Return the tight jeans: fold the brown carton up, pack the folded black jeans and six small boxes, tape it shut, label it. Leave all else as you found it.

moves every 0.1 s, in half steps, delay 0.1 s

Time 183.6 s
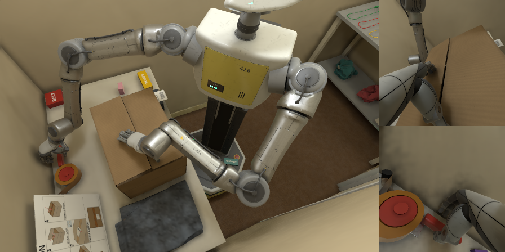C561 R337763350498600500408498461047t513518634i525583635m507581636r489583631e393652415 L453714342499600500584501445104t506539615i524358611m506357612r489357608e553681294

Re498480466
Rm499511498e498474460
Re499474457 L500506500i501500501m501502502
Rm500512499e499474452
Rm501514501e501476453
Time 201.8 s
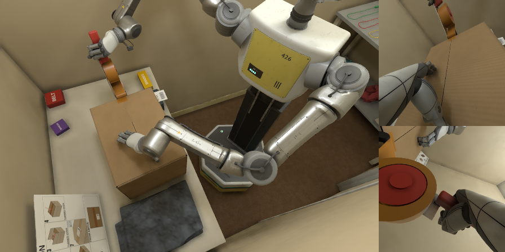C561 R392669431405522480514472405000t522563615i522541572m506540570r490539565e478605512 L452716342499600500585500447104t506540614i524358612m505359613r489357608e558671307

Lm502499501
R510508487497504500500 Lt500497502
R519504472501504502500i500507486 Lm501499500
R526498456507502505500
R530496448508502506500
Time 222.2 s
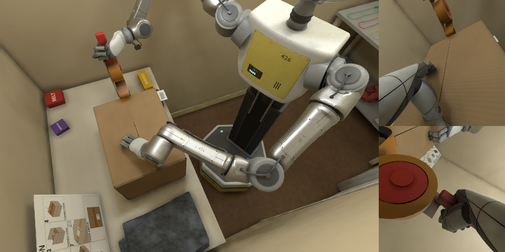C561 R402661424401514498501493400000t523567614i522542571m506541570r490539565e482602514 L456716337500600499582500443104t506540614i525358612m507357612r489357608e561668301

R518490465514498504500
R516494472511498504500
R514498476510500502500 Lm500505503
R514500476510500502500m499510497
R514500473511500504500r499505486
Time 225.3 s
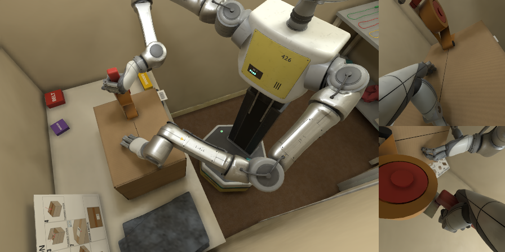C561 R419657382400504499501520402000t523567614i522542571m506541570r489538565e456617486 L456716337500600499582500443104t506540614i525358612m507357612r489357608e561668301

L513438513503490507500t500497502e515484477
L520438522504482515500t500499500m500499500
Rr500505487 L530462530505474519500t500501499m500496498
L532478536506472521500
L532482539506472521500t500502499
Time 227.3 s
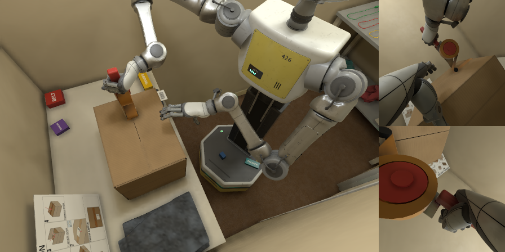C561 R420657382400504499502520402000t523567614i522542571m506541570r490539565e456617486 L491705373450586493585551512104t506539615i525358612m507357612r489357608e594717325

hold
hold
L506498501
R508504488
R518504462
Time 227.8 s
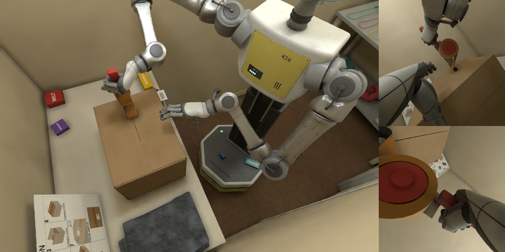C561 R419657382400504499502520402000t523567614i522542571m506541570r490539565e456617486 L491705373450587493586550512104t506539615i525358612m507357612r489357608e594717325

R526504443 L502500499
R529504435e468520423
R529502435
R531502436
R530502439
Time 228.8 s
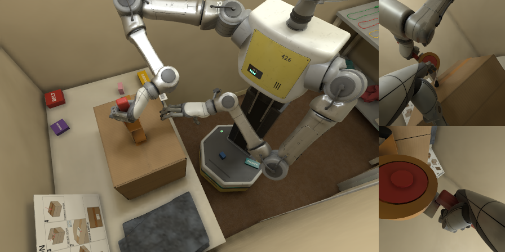C561 R433657350400504499501522402000t523567614i522542571m506541570r490539565e445625450 L491706373450587493586550512104t506539615i525358612m507357612r489357608e594717326

R538504417512500508500e507510391
R538506417512500508500
R537506416511500507500
R539506414511500507500
R540506416509500508500e529506399
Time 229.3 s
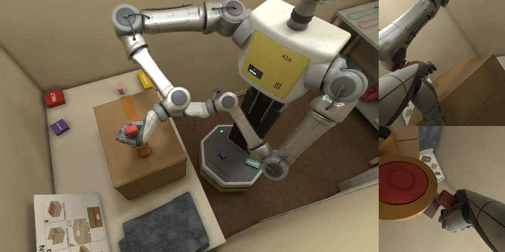C561 R442657328400499500500533406000t523567614i522542571m506541570r489539565e447626424 L491706373450587493586550512104t506539615i525358612m507357612r489357608e594717326

R540506416509498508500
R538506417509498508500
R537506421508500506500
R534504431507500505500
R527504445507498505500e534500444
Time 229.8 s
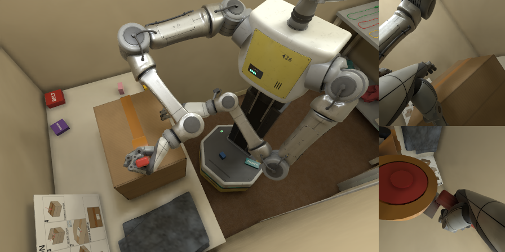C561 R451658306400494499498544410000t523567614i522542571m506541570r489539565e455627400 L491706373450587493586550512104t506539615i525358612m507357612r489357608e594716326

R523504455508498506500 Le496504498
R520504461509500505500i500506485
R518508462509500505500
R519512464512498506500
R519512464516498507500
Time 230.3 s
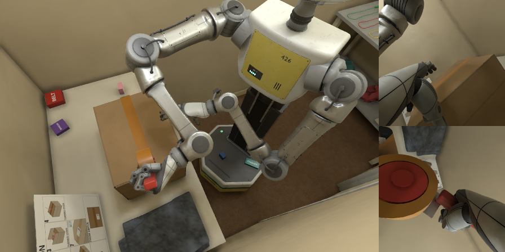C561 R456660294401489498495553415000t523567614i522542571m506541570r490539565e463626387 L491706372450587493586550512104t506539615i525358612m507357612r489357608e594717326

R519514466516500507500
R519514466518500506500
R518516465519498505500
R518516465521498506500
R519516466519498508500
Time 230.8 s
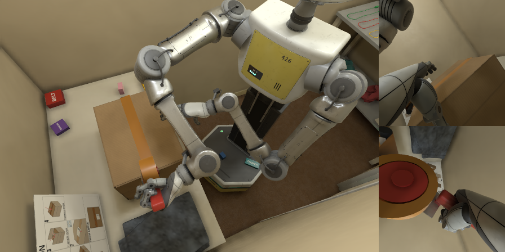C561 R460665284402482496491565425000t523567614i522542571m506541570r490539565e472628376 L491705372450587493586550512104t506539615i525358612m507357612r489357608e594717326

R519516466518498506500
R519516466519500505500
R514520476519500505500
R507530489519498505500
R501528502514498504500
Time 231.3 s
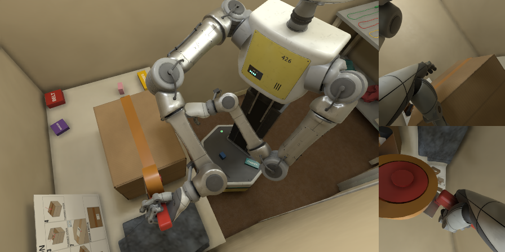C561 R464670276403476492486576436000t523567614i522542571m506541570r490539565e482631367 L492705372450587493586550512104t506539615i525358612m507357612r489357608e594717326

hold
hold
hold
R503496503504500499500
hold
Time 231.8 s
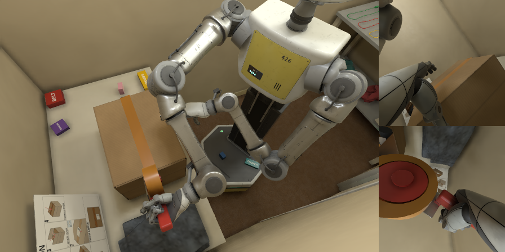C561 R464673276404475491485578439000t523567614i522542571m506541570r490539565e483634366 L491705372450587493586550512104t506539615i525358612m507357612r489357608e594717326

hold
L465478505499500514500
L428456507496500529500
R500498503504500499500 L412448509495500535500e456484510
L411450508495500535500e458482511
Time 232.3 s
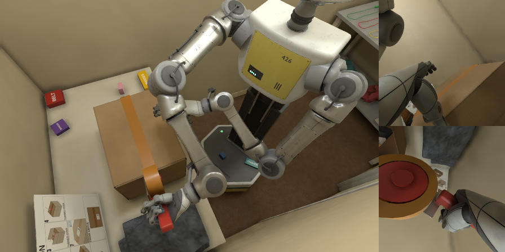C561 R464673276404475491485578439000t523567614i522542571m506541570r490539565e483633366 L481699373440579491578561511104t506539615i525358612m507357612r489357608e590716327

L409456505495500532500e456482515
L406466502496500527500e451480519
L402484497500502516500e443470513
L401498493e437450492
Rm500510497 L426514491e450456486
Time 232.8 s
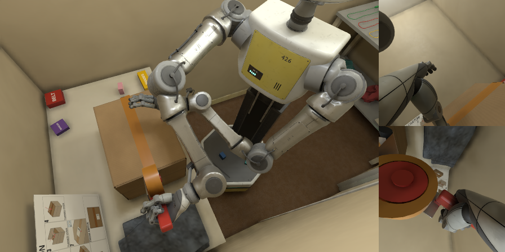C561 R464673276404475490485579440000t523567614i522542571m506541570r490539565e483633366 L455691373425565490564576509104t506539615i525358612m507357612r489357608e576710331

L457524491500500503500e472472484
L481528495e486482483
L490526498e494488489
L496516498
L500508500
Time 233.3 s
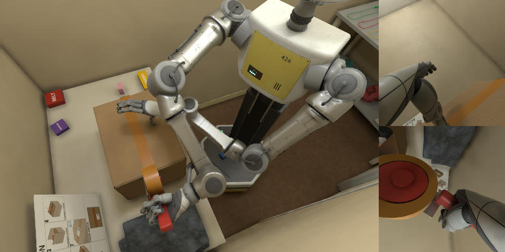C561 R464673276404475490485579440000t523567614i522542571m506541570r490539565e483633366 L445697371424564490564577508104t506538615i525358612m507357612r489357608e569703328

hold
Lt500503498
hold
L500508500t500504497
Ri499506485 L502510499
Rm499510498
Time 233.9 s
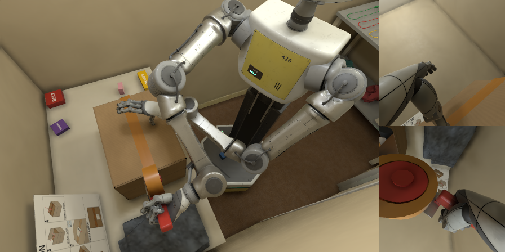C561 R464673276404475490485579440000t523567614i522542571m506541570r490539565e483633366 L445697371425566490565576508104t506538616i525358612m507357612r489357608e568702328

Rr498505487 Lt500505497
hold
Lt500505496
R501496504
R495496517 Lt500505496
R490496526 Lt500505496
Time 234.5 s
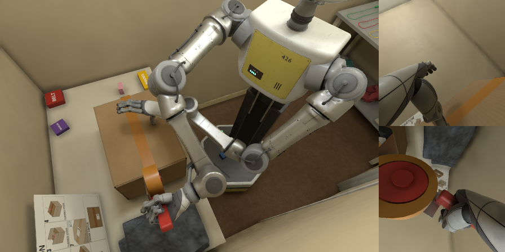C561 R464673276404475490485579440000t523567614i522542571m506541570r489539565e483633366 L445698371426566490566575508104t506538615i525358612m507357612r489357608e568702328

R487504529t505522481r499505487
R489514524 Lt499506496
R491522518508500504500e498506501 Lt499506495
R493528511m498510497r499506488
R494520508
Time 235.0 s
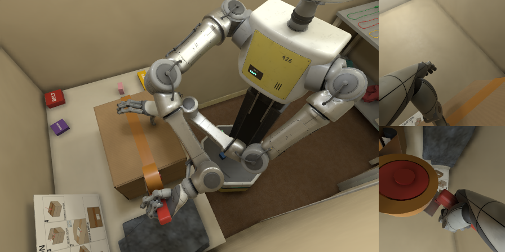C561 R463676280403476493486576437000t523568614i522543571m506541570r490538565e480634369 L445697371426566490566575509104t506539615i525358612m507357612r489357608e568702328

hold
hold
Lt499506495
R498498507
R502496496513496503500r498506489
R506494482510496502500
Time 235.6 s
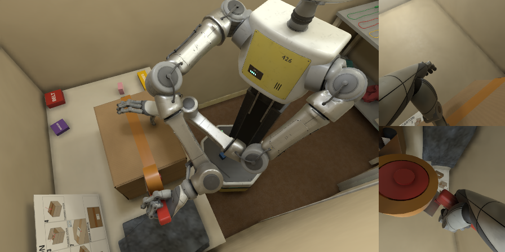C561 R463679280403476493486576436000t523568614i522543571m506541570r490538565e481636369 L445697371426566490566575509104t506539615i525358612m507357612r489357608e568702328

R510492477507498502500
R510492481502498499500
R503492503489498493500
R491490528481498490500m500510497
R482490541478500489500 Lt499506495
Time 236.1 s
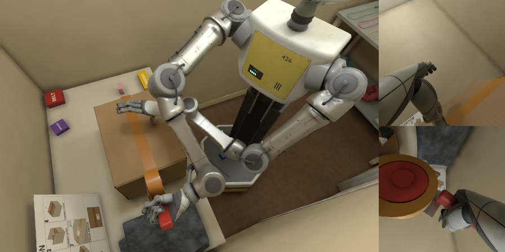C561 R464678277403478494488572432000t523568614i522543571m505541570r489538566e483637367 L445697371426566490565575509104t506539615i525358612m507357612r489357608e568702328

R482490541480500491500
R486490537481500492500
R487492534482500491500r499506489e467498532
R487492531484502493500e473496530
R488490533484502493500i500505485e474498529
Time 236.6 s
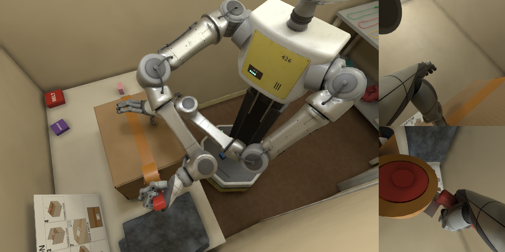C561 R459676287401486496494558419000t523568614i522543571m506541570r489538566e472636377 L445697371426566490566575508104t506539615i525358612m507357612r489357608e568702328

R488490533487500493500
R490494529489500493500
R490494523493502495500
R494496518
R498496507500500500500m499510497
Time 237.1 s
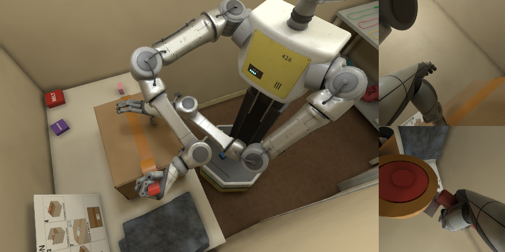C561 R456675294400491498497549413000t523568614i522543571m506541570r489538566e465636384 L445697371426566490566575508104t506539614i525358612m507357612r489357608e568701328

R503496497503500500500
R510496481507500502500
R516490466507500502500
R516474466
R511454478499500498500
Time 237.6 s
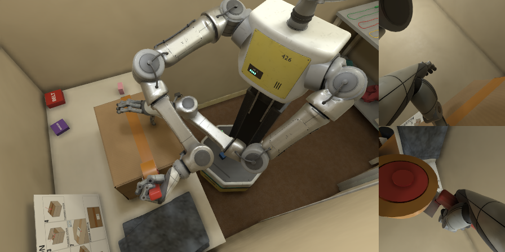C561 R458674290401489499496550414000t523568614i522543571m506541570r489538566e467636382 L445697371426566490566575508104t506539614i525358612m507357612r489357608e568701328

R506430495493500495500e496464501
R499414508488500492500e487456516
R497406513485498491500e485452523
R496412511487500493500r500506489e486458521 Le507508502
R498444507e493476511
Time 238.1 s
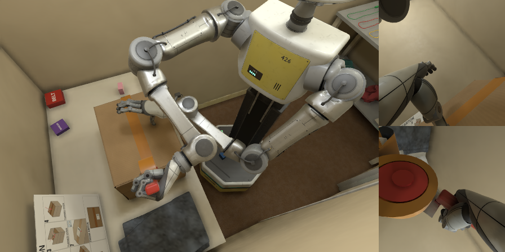C561 R458654290400494499499542409000t523568614i522543571m506541570r490538566e466627383 L445697371426566490566575508104t506539615i525358612m507357612r489357608e568702327

R500476503e500492500 Lt499507494
R503500500500500500500e500502500
Re500498500
Rr499506489
L504504499
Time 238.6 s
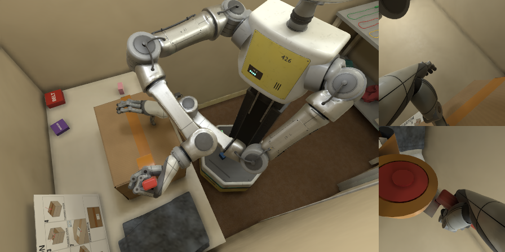C561 R458649290400494499498539408000t523568614i522543571m506541570r490538566e465624385 L445697371426566490566575509104t506540614i525358612m507357612r489357608e568702327

L522478505
R504498502 L545450507
L570452500t500504497e530508473
Rr498506489 L588474491t500501499e546514465
L594488483t500501500e559520462
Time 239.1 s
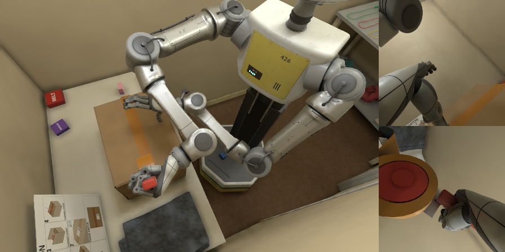C561 R458650290400494499498539408000t523568614i522543571m506541570r490538566e465624385 L455690371424564490564576509104t506540614i525358612m507357612r489357608e571703325

Ri499506485 L594494480t500500499e562522462
L594496480t500500499e563520464
L589496482t500500499e562516468
L556498490e539508481
Lt500501499
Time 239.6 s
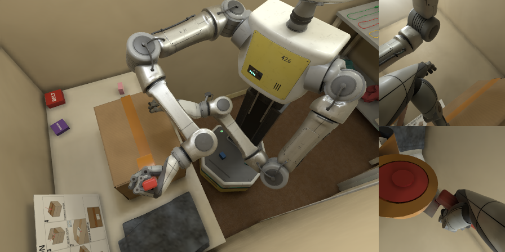C561 R458650290400494499498539408000t523568614i522543571m506541570r489538566e465624385 L478689366424564490563577509104t506538615i525358612m507357612r489357608e588708315

hold
R500498503r499506488 L500498503
hold
Lt500501499
L506498501
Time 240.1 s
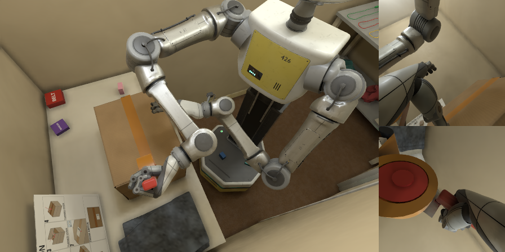C561 R458650290400494499498539408000t523568614i522543571m506541570r489538566e465624385 L479689366424564490563577509104t506538615i525358612m507357612r489357608e590709315

L508496501
hold
L505498503
hold
hold
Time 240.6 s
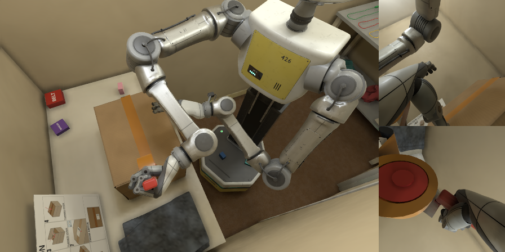C561 R458650290400494499498539408000t523568614i522543571m506541570r489538566e465624385 L480689366424564490564577509104t506539615i525358612m507357612r489357608e590709314

R486486543493500495500
R467476583485500491500
R456472605482500491500e441492599
R458472607482502491500e450492597
R460472602484502493500e457494599
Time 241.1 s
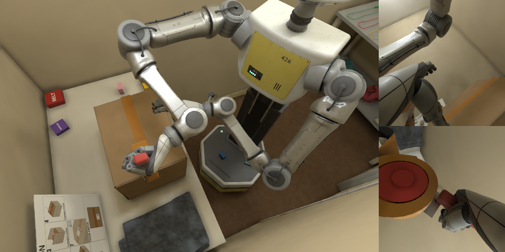C561 R451646306400499499501529404000t523568614i522543571m506541570r489538566e456623399 L480689366424564490563577508104t506539615i525358612m507357612r489357608e590709314

R461470598484502493500e462492606
R461472598485502491500r500506488e470492609
R461472598482502491500i500505485e475490615
R458476601481504490500e484494616
R457482599480506488500e491498616
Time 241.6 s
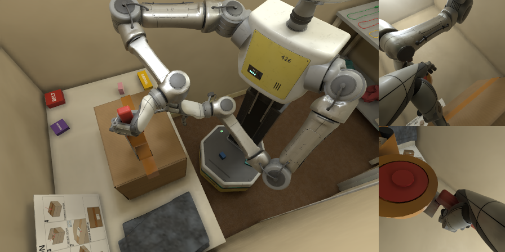C561 R440640333400506499502513401000t523568614i522543571m506541570r490538566e447621428 L480689366424564490564577508104t506539615i525358612m507357612r489357608e590709314

R454494589477512485500r499506488e495506602 L503498500
R451508579476516481500e503508583
R451520563477520478500e503510564
R453524556477520478500e506514552
R456524554477520478500e506512549
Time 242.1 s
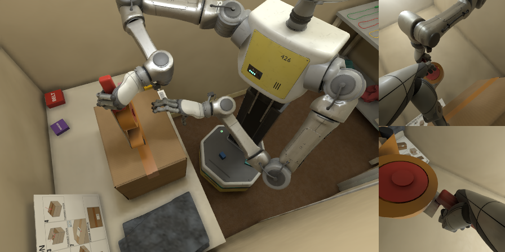C561 R426643354403523508490492401000t523568614i522543571m506541570r490538566e446622454 L480689366424564490564577508104t506539615i525358612m507357612r489357608e590709314

R455524555477520478500e507506553
R453524556477520478500e511502548
R453524556475520479500e512500547
R455524555475520479500
R455526555475520476500r499506488
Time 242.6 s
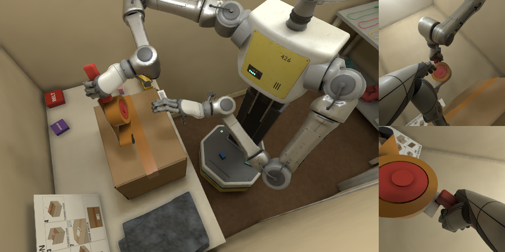C561 R413651370412544517469474408000t523568614i522543571m506541570r490538566e448623468 L480689367424564490564577508104t506539615i525358612m507357612r489357608e590709314

R455526555475520476500
R453524556477520478500
R454524558477518478500
R454522558474518477500
R454524558474520477500r498506488e518486535
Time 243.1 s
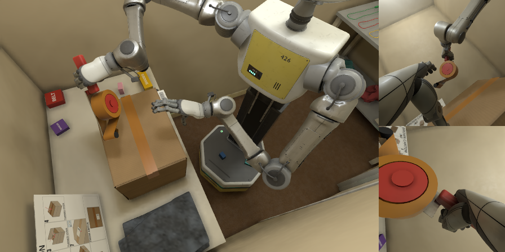C561 R400660385426565520448465423000t523568614i522543571m506541570r490538566e453623481 L480689366424564490564577508104t506539615i525358612m507357612r489357608e590709314

R453524556475520476500e517482530
R453524556475518476500
R453524559474518477500
R453524559474520477500
R453524559474520477500r499506488
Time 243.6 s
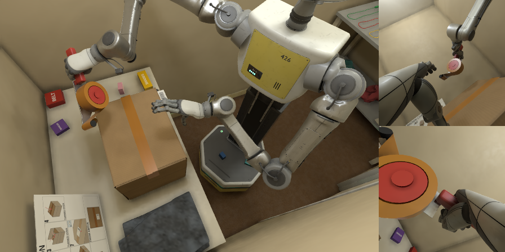C561 R386669400445582516428462442000t523568614i522543571m506541570r489538566e458619490 L480689366424564490564577508104t506539615i525358612m507357612r489357608e591709314

R454524558474520477500
R454524558474518477500
R453524559475518479500
R451524560475520479500
R453524559474520477500
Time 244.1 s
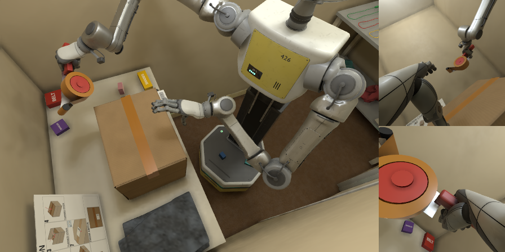C561 R373678415464593505412468465000t523568614i522543571m506541570r489538565e461618495 L480689366424564490564577508104t506539615i525358612m507357612r489357608e591709314

R456522554474518480500
R475512536483512488500r500506488
hold
hold
hold
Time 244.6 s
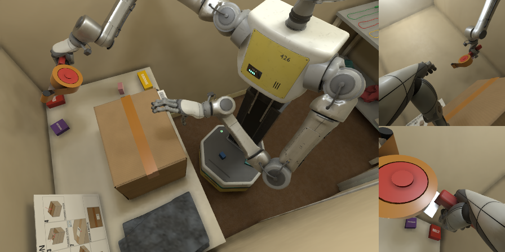C561 R365683424475597495406475479000t523568614i522543571m506541570r490539565e462618496 L480689367424564490564577508104t506539615i525358612m507357612r489357608e591709314

hold
hold
R503494500496500498500 L478498464505500496500
Ri499506485m500509496 L454500424512502493500e496466457
L445500403514502491500e496456447
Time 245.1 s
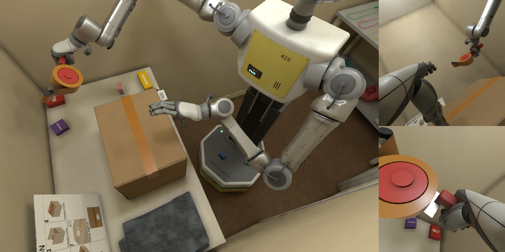C561 R366683424475597495406475479000t523568614i522543571m506541570r490539565e462618496 L476689362425566491565575510104t506539615i525358612m507357612r489357608e590708313

Rr499506488 L445500403515502493500e494456451
R506494501497500500500 L446500405515502493500
L446498408514504491500
L446498408514504491500
L446498405515502493500e479448465
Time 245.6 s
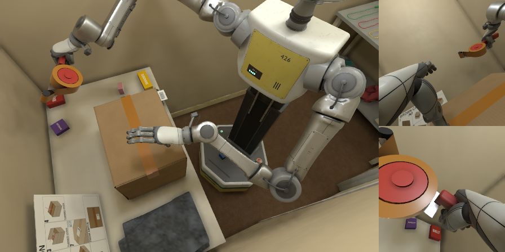C561 R366683424475597495406474479000t523568614i522543571m506541570r490539565e462618497 L461690337431572503572568517104t506539615i525358612m507357612r489357608e589696300

R504496499 L445500403515502493500
Rm499510497 L445500403514502491500
L446498405514502491500
L449498412513500494500
Ri500506485 L471496442507500497500
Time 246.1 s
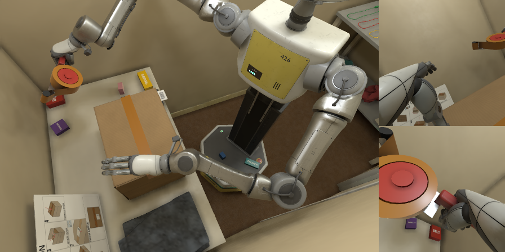C561 R365683424475597495406474479000t523568614i522543571m506541570r490539565e462618497 L445691313438577514577559523104t506539615i525358612m507357612r489357608e583681292

hold
hold
L506496501
hold
hold
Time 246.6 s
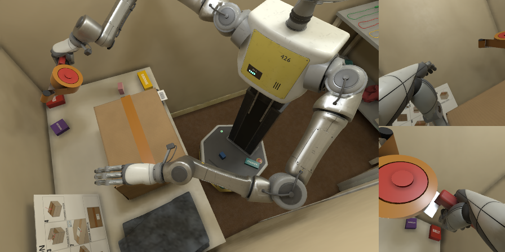C561 R366683424475597495406474479000t523568614i522543571m506541570r490539565e462618497 L442691308438577516578557525104t506539615i525358612m507357612r489357608e580677291

L502498499
L503498497
hold
Rr498505488
hold
hold
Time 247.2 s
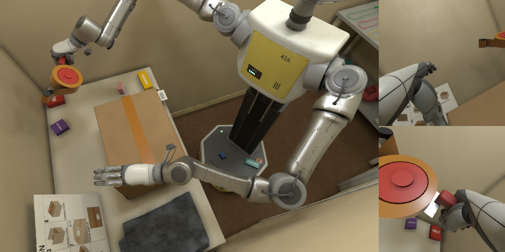C561 R366683424475597495406474479000t523568614i522543571m506541570r489538565e462618497 L442691308438577516578557525104t506539615i525358612m507357612r489357608e580677291

hold
Rr499506488e496516498
Re496528501
Re497540505
Re497544505
Re498550507
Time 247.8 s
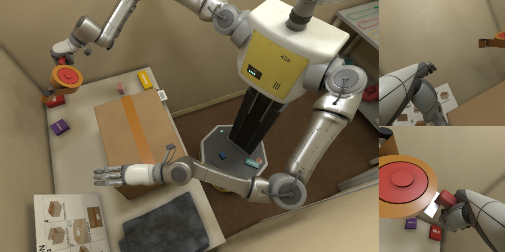C561 R365683424475597494406474479000t523568614i522543571m506541570r489538565e462622498 L442691308438577516578557525104t506539615i525358612m507357612r489357608e580677291

Re496558501
Rr500506488e496560498
R504494499e499572498 Le493498501
Re498584494
Re498590488
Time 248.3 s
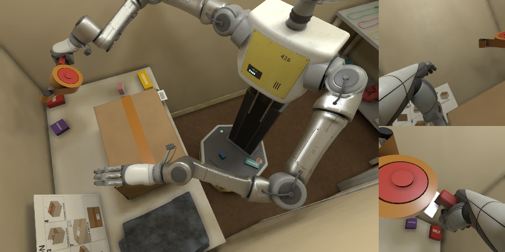C561 R365683424475597494406474479000t523568614i522543571m506541570r490539565e462636500 L442691308438577516578557525104t506539615i525358612m507357612r489357608e580677291

Re499596480
Re500604469
Re500602459
Re501602448
Re502600436
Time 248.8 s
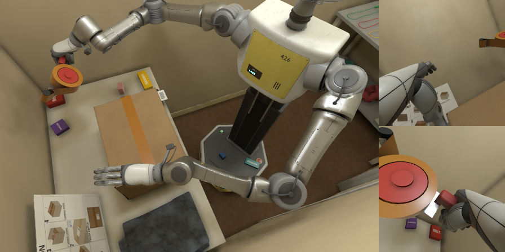C561 R365683424475597494406474479000t523568614i522543571m506541570r490539565e463661496 L442691308438577516578557525104t506539615i525358612m507357612r489357608e580677291

Re503592425
R505492496e502576423
Rr499505488e500544446
hold
hold
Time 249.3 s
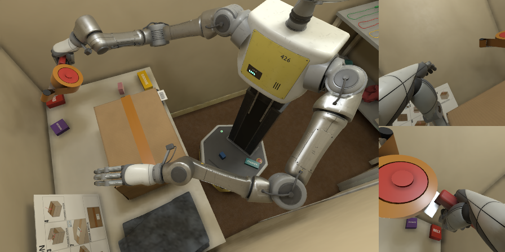C561 R366683424475597494406475479000t523568614i522543571m506541570r490538565e465682481 L442691308438577516578557525104t506539615i525358612m507357612r489357608e580677291

hold
hold
Le494508508
Le492532525
L503496500e491554543
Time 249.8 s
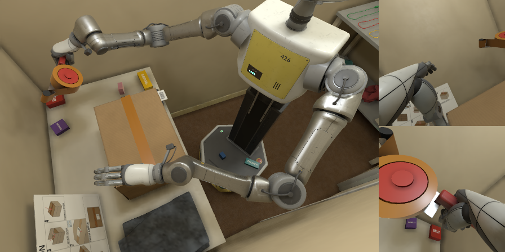C561 R366683424475597495406474479000t523568614i522543571m506541570r490538565e465682480 L442691308438577516578557525104t506539615i525358612m507357612r489357608e580677291

L504496502e489562556
Le485564564
Le478562572
Le473556581
Le469550589
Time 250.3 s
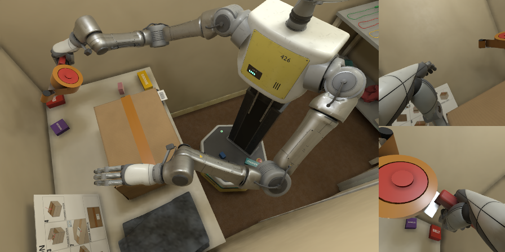C561 R366683424475597495406474479000t523568614i522543571m506541570r490538565e465682480 L442691308438577517578557524104t506539615i525358612m507357612r489357608e578693305

Le463540594
L503496500e458532601
Le452518603
L503498500e460508584
L504498502e477500545
